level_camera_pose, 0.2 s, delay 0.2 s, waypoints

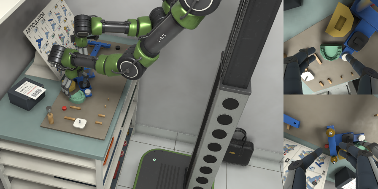R -219 952 1256, 0 100 0, 34 0 -94, 42, tips 0 -30 146, 12 29 147, -12 29 147. L -228 1016 1101, 0 100 0, 69 0 72, 78, tips 0 48 146, 12 -47 147, -12 -47 147. Base. Camera 1947, 5 68 73, 100 -8 0
R445738564500600500534500406042t500500500i500500500m500500500 L443754525500600500569500572078t500500500i500500500m500500500 B500500500

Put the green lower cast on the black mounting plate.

R443739562500600500536500407041 B499500500
